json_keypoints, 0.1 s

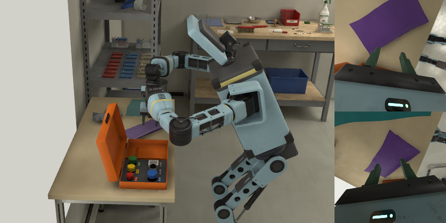R 505 -87 88, 4 34 -94, -99 -8 -7, 55. L 495 88 87, 10 -32 -94, -99 -8 -8, 55. Base. Camera 379 2057 1052, 1 -91 -41, -100 -3 3
{"right": {"points": [499.9, -128.4, 200.5, 542.0, -84.5, 90.5, 467.4, -90.2, 85.3]}, "left": {"points": [483.0, 126.0, 200.3, 458.2, 84.7, 84.2, 532.4, 90.3, 90.4]}, "base": [0.0, 0.0, 0.000]}

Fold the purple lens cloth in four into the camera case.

{"right": {"points": [502.7, -129.0, 200.8, 543.6, -83.9, 90.9, 469.2, -90.8, 85.9]}, "left": {"points": [482.3, 124.6, 200.8, 457.4, 82.3, 85.1, 531.5, 89.0, 90.8]}, "base": [0.1, 0.2, 0.000]}
